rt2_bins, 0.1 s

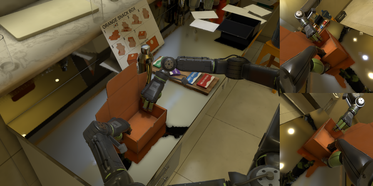R 571 -99 43, 16 6 -99, -2 100 6, 4, tips 16 36 124, 23 55 124, 4 54 123, -11 44 56, -22 41 51. L 567 117 52, 12 -17 -98, 4 98 -17, 9, tips 16 -42 122, 23 -66 125, 6 -67 123, -11 -43 56, -22 -42 51. Base. Camera 115 620 911, 43 -60 -67, -82 -58 -1

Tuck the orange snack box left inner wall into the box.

0 128 128 128 128 128 128 254 128 128 128 128 128 128 128 128 128 128 128 128 128 128 128 129 128 128 137 128 129 254 128 129 128 128 127 128 128 126 128 128 128 128 128 128 128 128 128 128
